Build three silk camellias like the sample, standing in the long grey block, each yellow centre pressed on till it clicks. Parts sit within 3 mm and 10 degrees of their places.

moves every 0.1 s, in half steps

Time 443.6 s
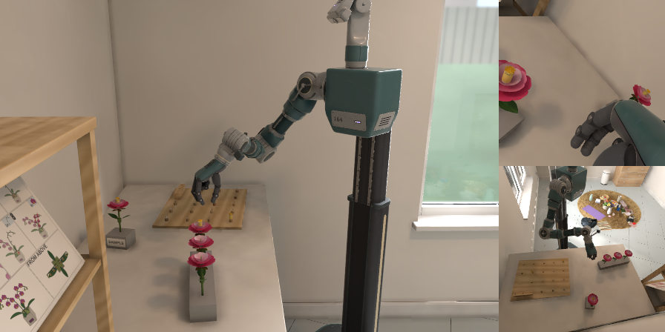C516 R464637613500600499404499470021t515529624i524565625m506565625r490540566l479539559e514611697

R503518603502532500500
R501518600502532500500
R501516599502532500500e540480564
R501514597502532500500
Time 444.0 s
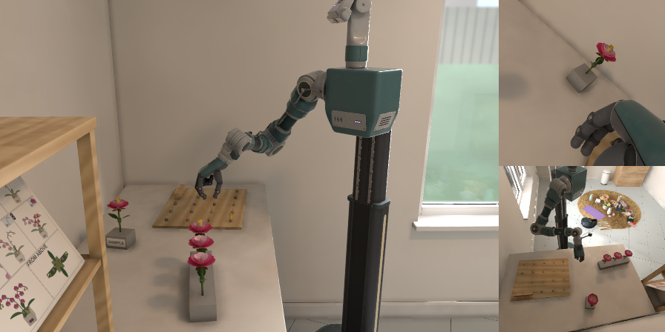C516 R464641636499600500400499494021t515529624i524565625m506565625r490540566l479539559e523608712

R501514595500532500500
R501516595500532500500
R504516593502532500500
R502516593502532500500
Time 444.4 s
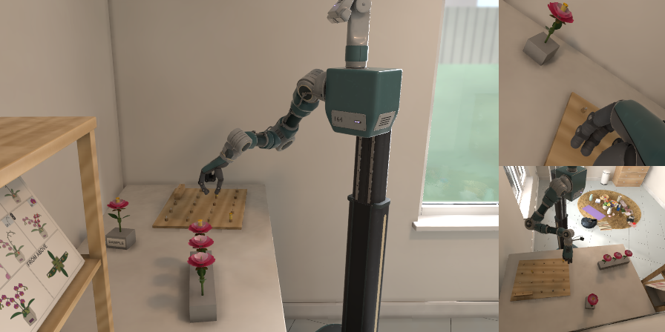C516 R464644657500600500402500519021t515529624i524565625m506565625r490540566l479539559e535606722

R502516593500534500500
R501516595500534500500e546490524
R501516597502532500500
R499516598502532500500
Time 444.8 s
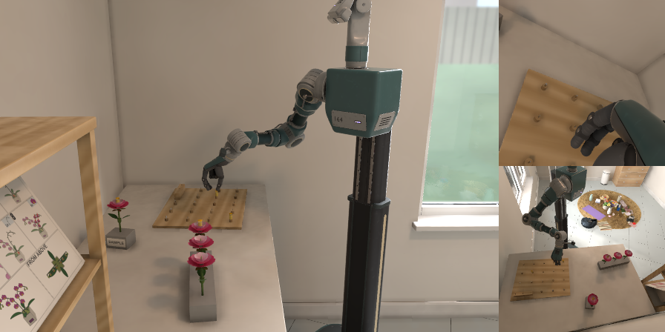C516 R464648678500600499409500542021t515529624i524565625m506565625r490540566l479539559e546604727

R499516598500532500500
R499516598502532500500
R501516600502530500500e531492509
R501516600500528500500e527490510
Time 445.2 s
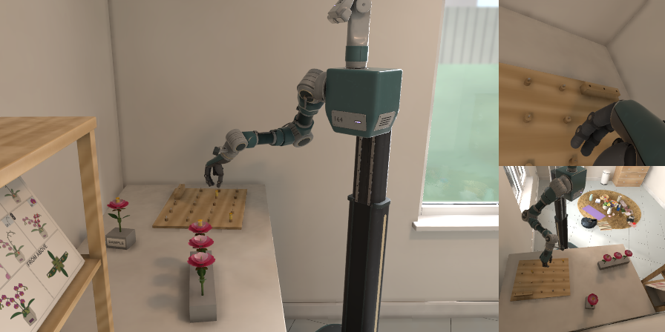C516 R464651700500600500422500562021t515529624i524565625m506565625r490540566l479539559e555603729

R499516602500528500500e521492508
R499516600502526500500e518492506
R499516600502522500500e514492505
R500520594502520500500e510494505
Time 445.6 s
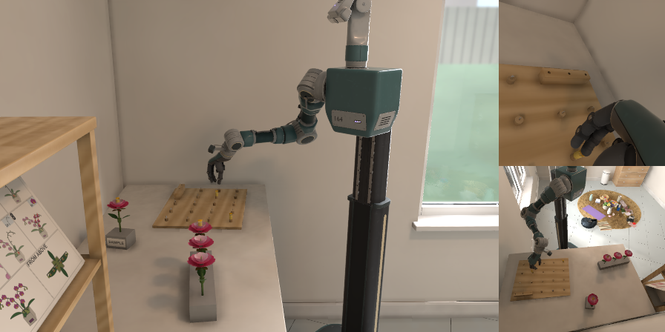C516 R463655723500600500435500576021t515529624i524565625m506565625r490540566l479539559e559601731

R500524584502516500500e504496504
R501530554500510500500e500502500
R500530524e498506496
R499520506
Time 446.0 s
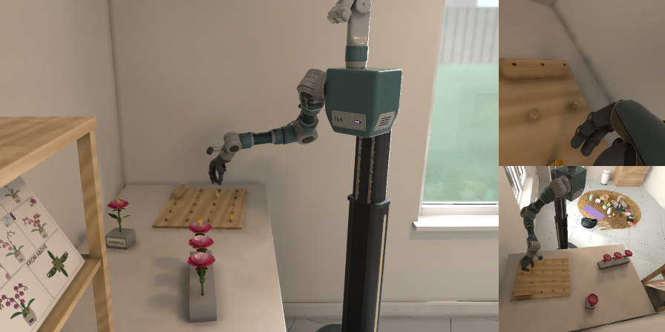C516 R464661736500600499442501581022t515529624i524565625m506565625r490540566l479539559e560601731

hold
hold
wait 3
R498498496
hold
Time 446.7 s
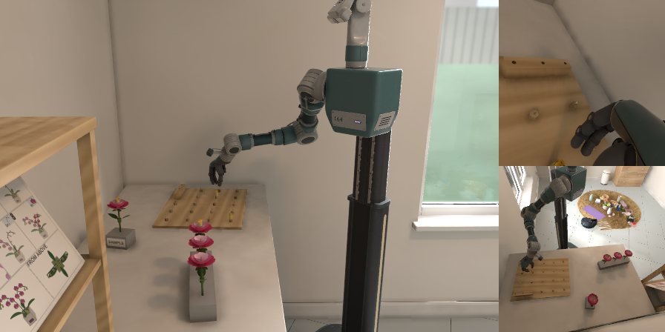C516 R463662736500600500442501581022t515529624i524565625m506565625r490540566l479539559e560602730

hold
hold
R500512496
R499524494502500502500
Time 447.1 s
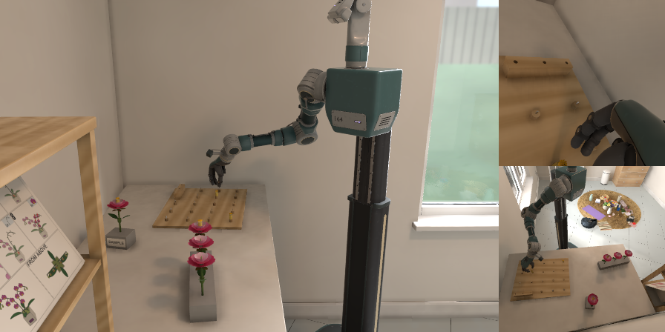C516 R463664736500600500442500581022t515529624i524565625m506565625r490540566l479539559e560602730

R499532494
R499534494
R500528496
R500518496
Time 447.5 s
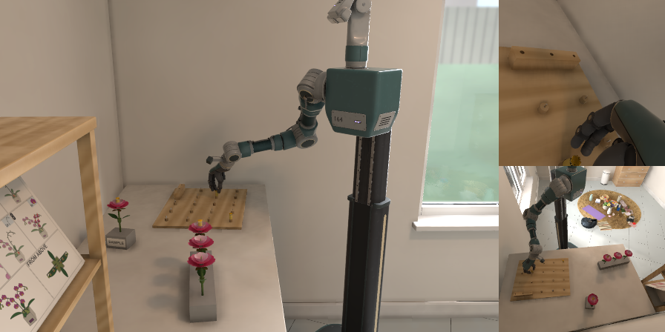C516 R463671735500600500441500581022t515529624i524565625m506565625r490540566l479539559e559605727

R502508498
hold
hold
Rt500505500i500495500m500495500
hold
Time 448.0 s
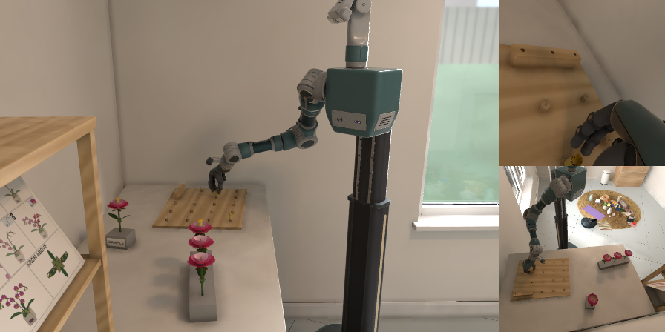C516 R463671735500600500441499581020t515529624i524565625m506564626r490540566l479539559e559605727

Rt500505500i500495500m500495500
Rt500505500i500495500m500494500
Rt500504500i500495500m500495500
Ri500495500m500497500
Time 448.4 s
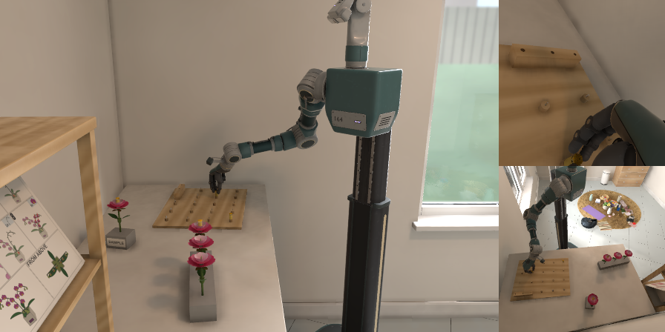C516 R463671735500600500441499581008t515535625i524558626m506558626r490540566l479539559e559605727

Rt500500499i500494500m500500499
Rt500505498i499499499m500497498
Rt501510497i499498498m500495497r500500498l500500499
Rt501511497m500494498r500500497l501500497
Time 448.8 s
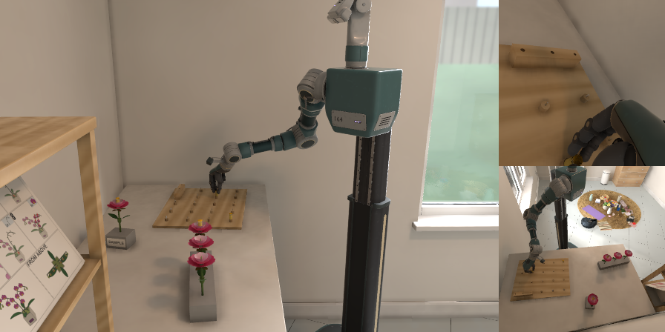C516 R463671735500600500441499581007t515535624i524556625m507558625r490540565l478539559e559605727

Ri499497499
Rt500508498r500500497
Ri499496499r500500497l500500498
Rl500500498
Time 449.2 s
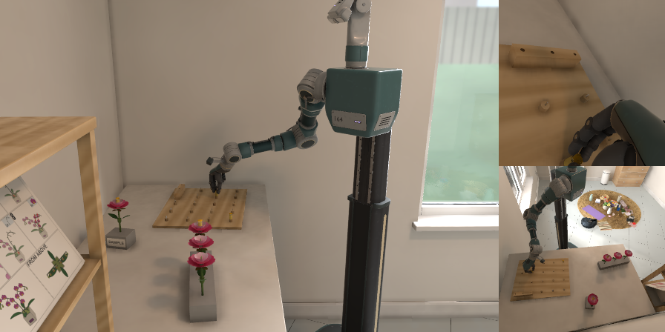C516 R463671735500600500441499581006t516536624i524557625m507557626r490540562l479540556e559605727

Rr500500497l500500498
R500494498l500501498
R500482498
R501468494r500501498l500501498e497486512
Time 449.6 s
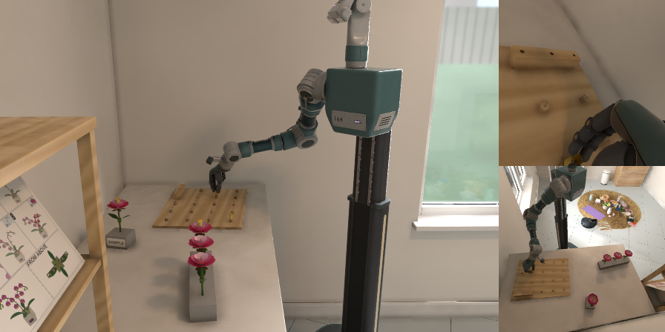C516 R463670735499600500441499581006t516536624i524556625m507557626r491540559l479540553e559605727

R503456490
R501454466500496500500
R502462428500490498500r499501499l500501499
R503472400500482498500
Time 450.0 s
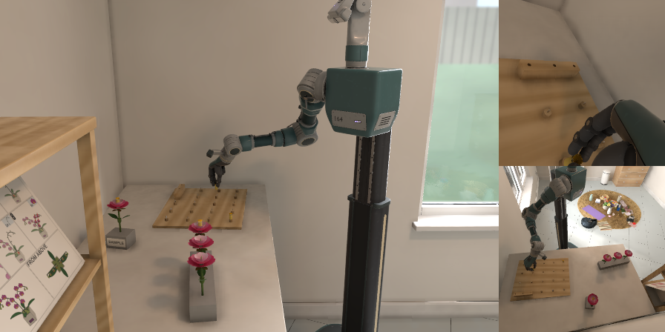C516 R463661728500600500439500579006t516536624i524556625m507557626r490541557l478541552e559603729

R502476392500478500500t500510497r499501499e484506497
R502478390500476500500t500511497i499496499m499494498r500502499e478504496
R502478390500474500500t500512496i499495498m499493497e472506493
R504478392500472500500e471506491
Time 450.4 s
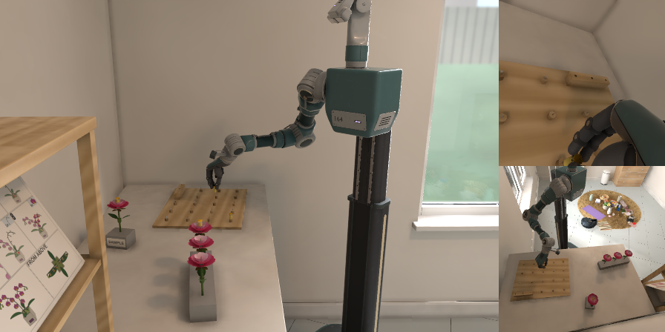C516 R463656704499600501426499567005t516536624i524557625m506557626r490543556l478542551e555605727

R504478392500470500500t500509497i499496498m500494497e465506491
R504478392500468498500t500510497i499495499m500493497e461506490
R502478392498466498500i499496499m500494497e455506488
R504478394498466500500e453504486
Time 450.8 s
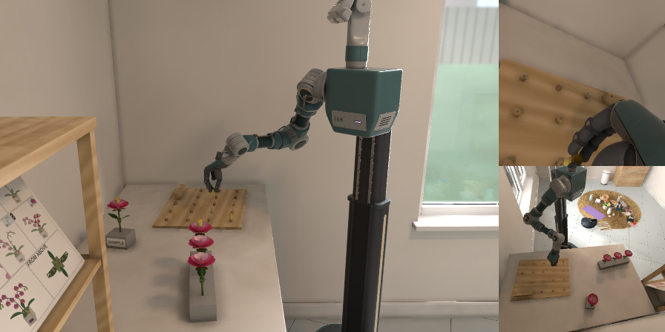C516 R463651680500600501412500547005t516536624i524556625m507557626r490543556l478542551e547606725

R503478396500466500500t499512496i499495498m499493497e451504484
R503478398500466500500e448504479
R503478400498466500500
R503480402498466500500
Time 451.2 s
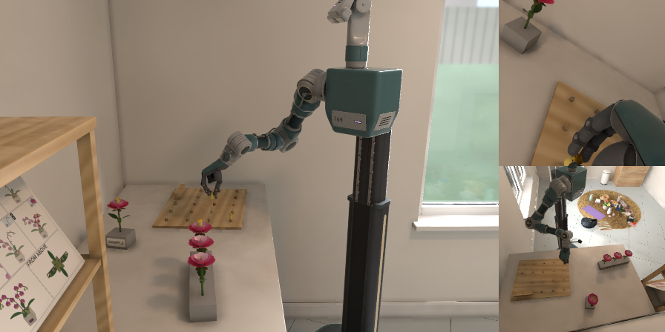C516 R464647658499600501403499523005t515536624i524556625m506557626r490543556l478542551e536607720

R503480404500466500500
R502480406500466500500
R505480404498466498500
R505478404498466498500
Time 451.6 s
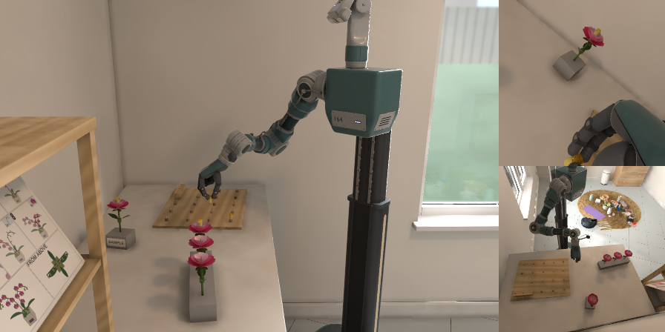C516 R464642637500600501400500498005t515536624i524555625m506557626r490543556l478542551e524610711

R503478404498466500500
R503480402500466500500
R505478400500466500500
R503478400498466500500
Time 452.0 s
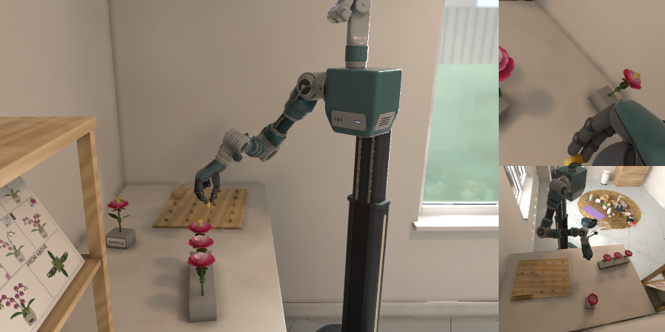C516 R464638615500600501404501472005t515536624i524555625m506557626r490543556l478542551e514612697

R503478398498466500500
R503476396498466500500
R504476394498468500500
R504478392498470502500
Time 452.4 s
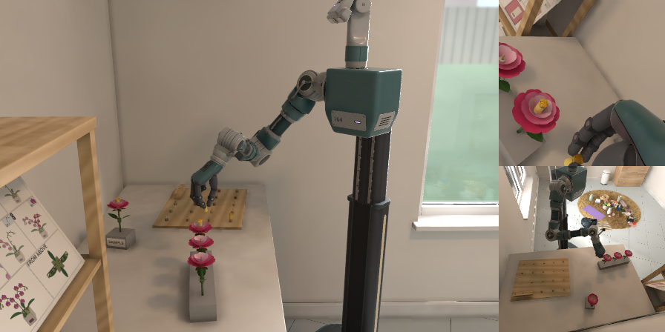C516 R464633592501600501414501449005t515536624i524555625m506557626r490543556l478542551e507612680

R504482392498472502500
R504486394498474500500
R504492392498476500500
R504500394500478500500
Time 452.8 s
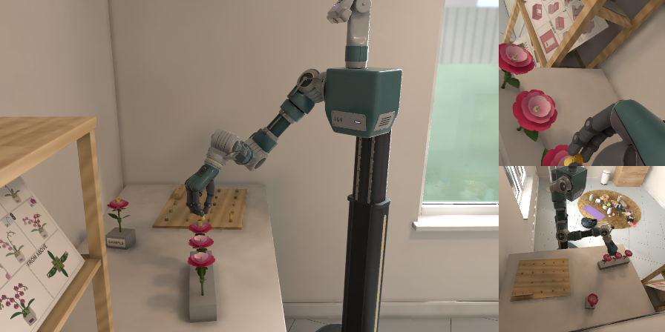C516 R464630568500600501426501432005t515536624i524555625m506557626r490543556l478542551e502610660

R503508398498480500500
R502510414498486502500
R504510438
R503506464
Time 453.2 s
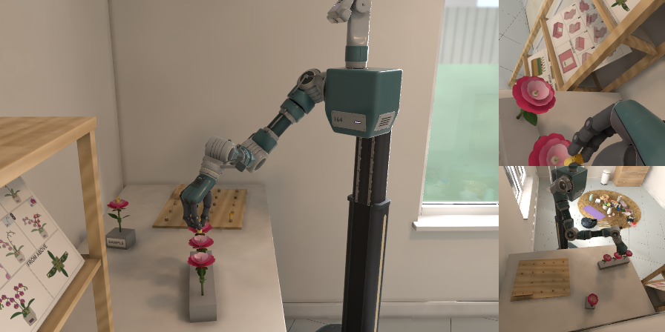C516 R464632549500600501434501425005t515536624i524555625m506557626r490543556l478542551e502606645

R503502486498500500500
hold
hold
hold
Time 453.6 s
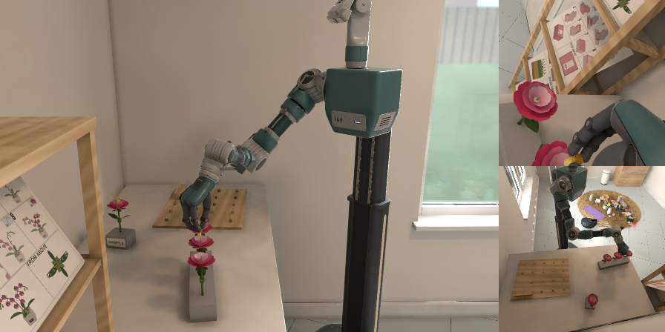C516 R464633547500600500434500425005t515536624i524555625m506557626r490543556l478542551e503606643

hold
hold
R506500503
hold
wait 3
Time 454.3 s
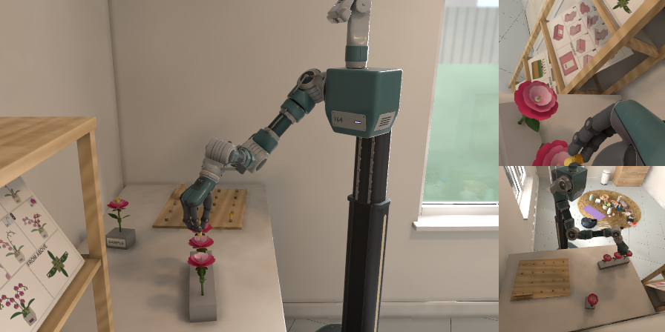C516 R465633547500600500434500425005t515536624i524555625m506557626r490543556l478542551e503606644

R506502501500500502500
R508504501500500504500
R508506503500500504500
R506506503500500504500
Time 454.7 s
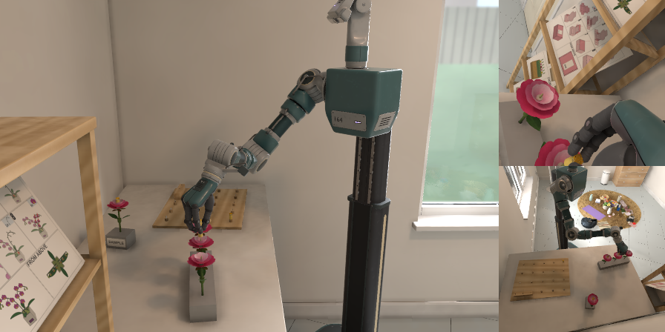C516 R465634548498600500434499425005t515536624i524555625m506557626r490543556l478542551e503607644

R506506501
R504504500e496496502
R504504500
R502504500
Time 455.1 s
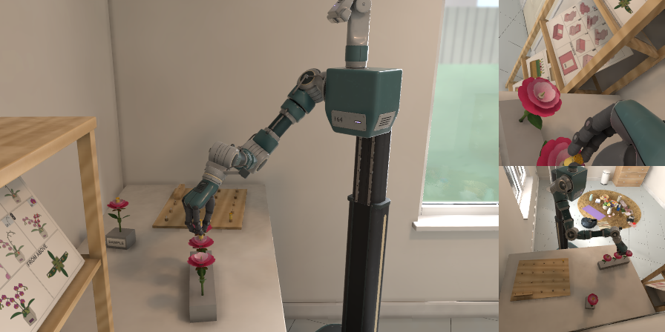C516 R466636548497600500434498425005t515536624i524555625m506557626r490543556l478542551e503607645

R502506500
R502506498
R502506498
R502506496
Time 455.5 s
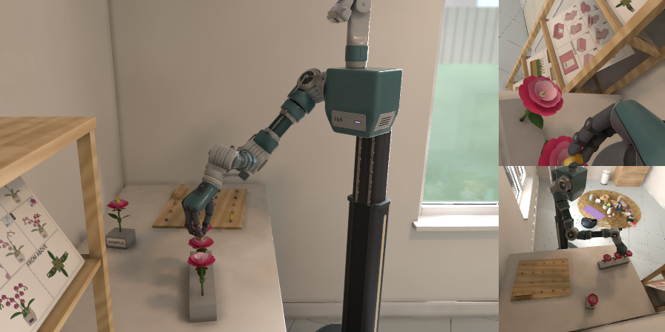C516 R465637547497600500434498425005t515536624i524555625m506557626r490543556l478542551e503608645

R504504498
hold
hold
R502500500
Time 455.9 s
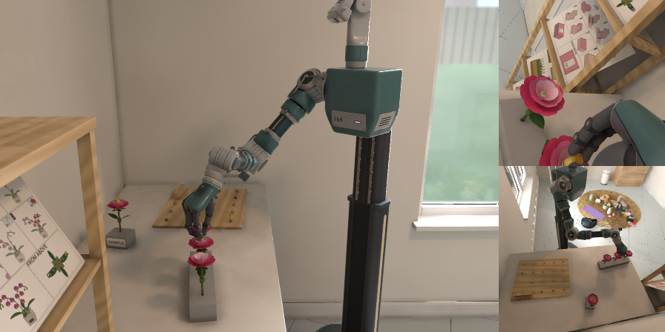C516 R466637547497600500434498425005t515536624i524555625m506557626r490543556l478542551e504608645

Rt500508498i499497499m500495498
Rt500503499i500499499m500498499
Rt500499500i500501500m500501500
Rt500499500i500501500
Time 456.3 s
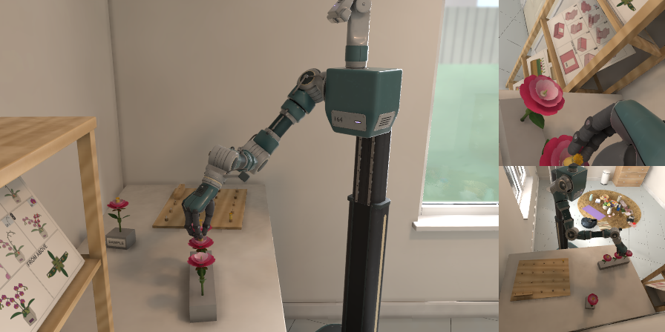C516 R466638547497600500434498425008t515535625i524557625m506558626r490543556l478542551e504608645

Rt500498500i500502500m500502500
Rt500498500i500503500m500502500
Rt500495500i500507500m500506500r500499501l500499501
Rr500500503l500500503
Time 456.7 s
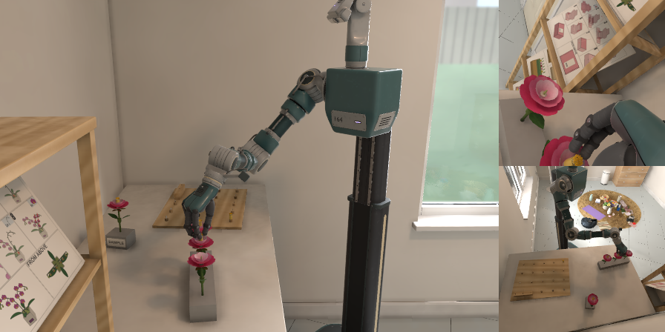C516 R466638547497600500434498425016t515531625i524561625m506563626r490542557l478541552e504608645

Rr500499504l501498505
Rr500498507l500499503
Rm500500499l501498504
Ri499500500r500499505
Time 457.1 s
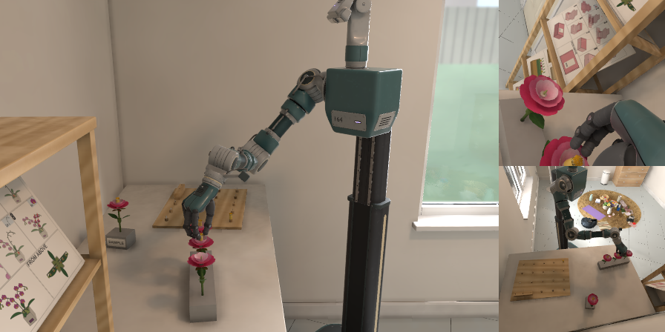C516 R466638547497600500434498425020t515529625i524564625m506565625r490540564l478539557e504608645

R504496500r500500502l501499503
R504486504r500500502
R503478508
R506482521500500498500l500500501
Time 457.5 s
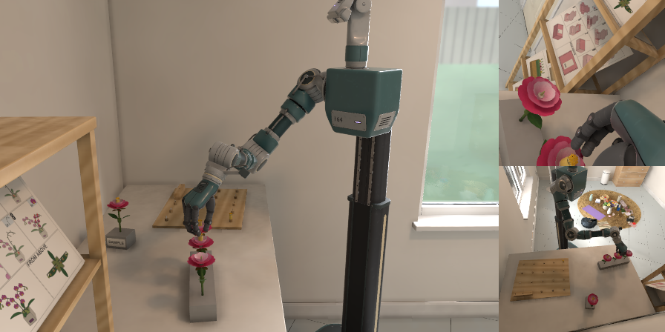C516 R466635548497600500434498425020t515529625i523564625m506565625r490540566l479539559e503607645

R507492529500500496500
R506498521
hold
hold
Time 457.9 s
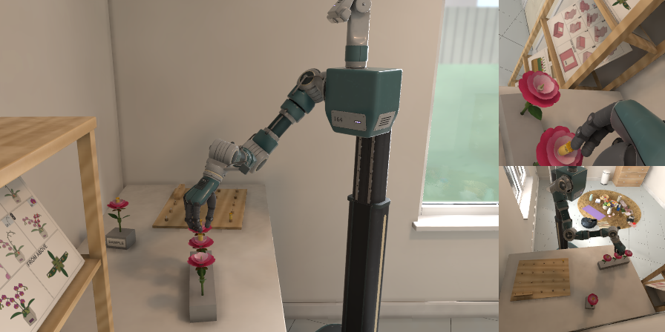C516 R466634552499600500434499425020t515529625i523564625m506565625r490540566l479539560e503608649

hold
R504500500
R504504502
R504510504
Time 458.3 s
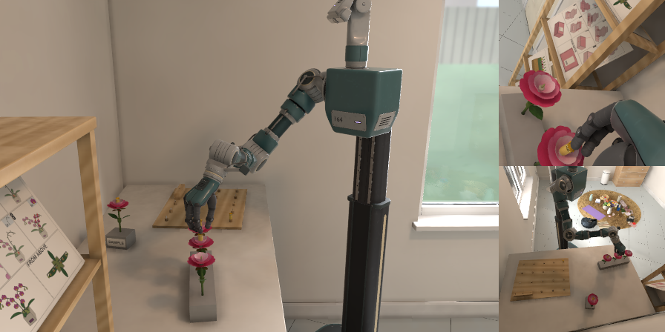C516 R467635552499600500434499425020t515529625i523564625m506565625r490540566l479539560e503608649

R502512502
R502514502
R504518502
R504520502i501503501
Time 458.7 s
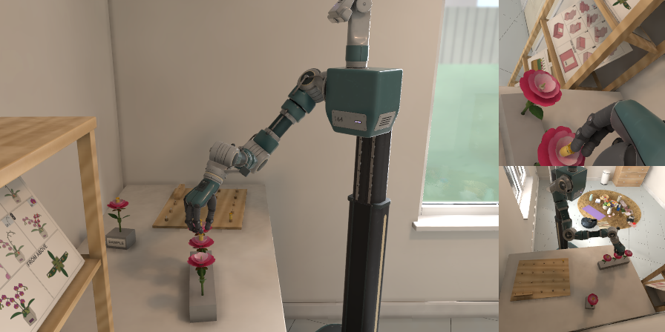C516 R466636552499600499434498425018t515529625i523560624m506565625r490540566l479539560e503609649

R504520502504500498500i501504502
R504522502i501506503
R504524502i501508503
hold
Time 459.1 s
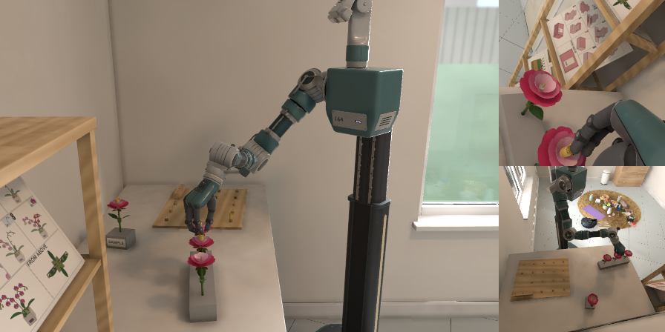C516 R466636552499600498434498425017t515529625i523558624m506565625r490540566l479539560e503609649

Ri502511503
R504524504i502512504
Ri502512504
Ri502512503
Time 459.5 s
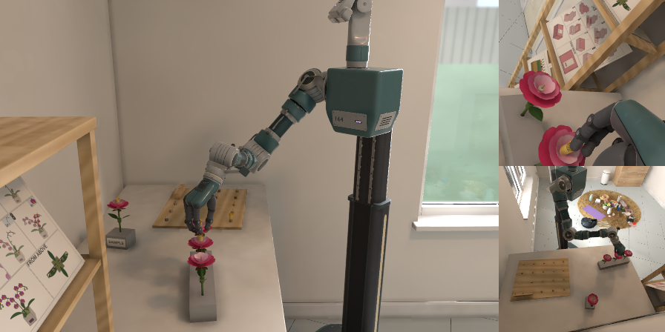C516 R466636552498600498434497425019t515529625i524562625m506565625r490540566l479539560e503609649

Ri502511502
hold
R504524504
R504516502i501509502
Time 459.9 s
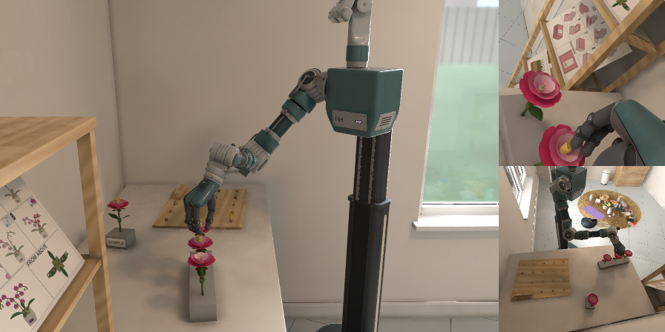C516 R466636552499600498434498425020t515529625i524565625m506565625r490540566l479539560e503609649

R504508502
R504504500
R504504500i500505501
R504502500i500504501
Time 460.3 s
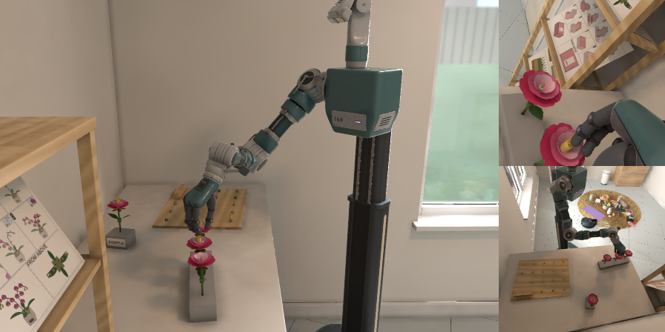C516 R466636552499600500434499425022t515529625i524568626m506565625r490540566l479539560e503608649

Ri500503501
Ri500502501
Ri500501500
R504502500i500499500
hold
Ri500498500
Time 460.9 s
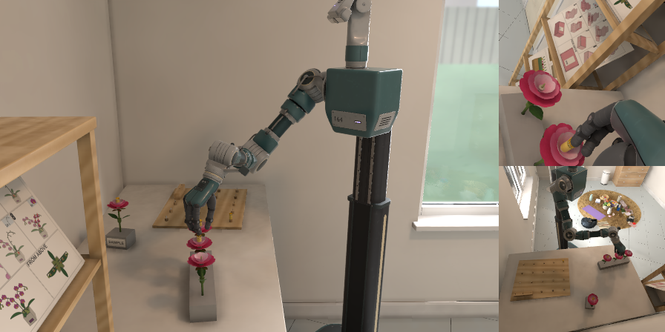C516 R466635552499600500434500425022t515529625i524568627m506565625r490540566l479539560e503608648

Ri500498499
Ri500498499
hold
Ri500499500
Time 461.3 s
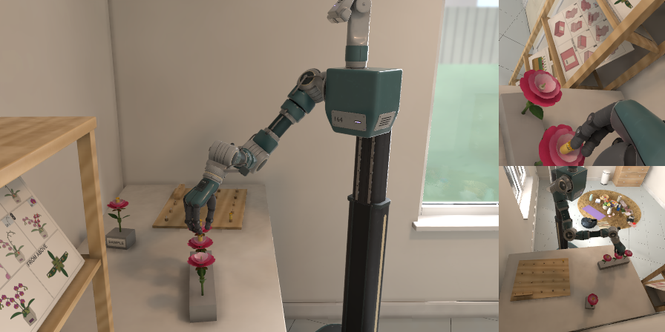C516 R466636552499600500434500425020t515529625i524565625m506565625r490540566l479539560e503608648

hold
hold
hold
R504500502i500501500
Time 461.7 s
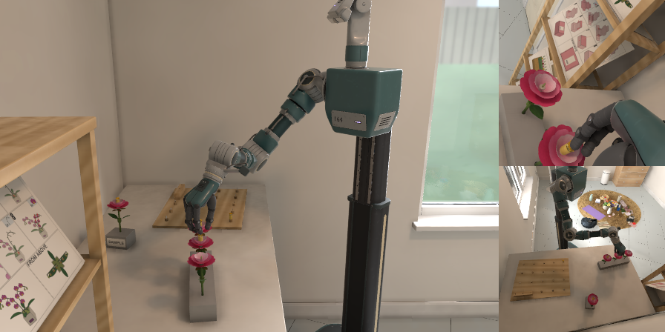C516 R466636552499600500434500425020t515529625i524564625m506565625r490540566l479539560e503608648

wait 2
R504498500
hold
R502496500
hold
R504494500
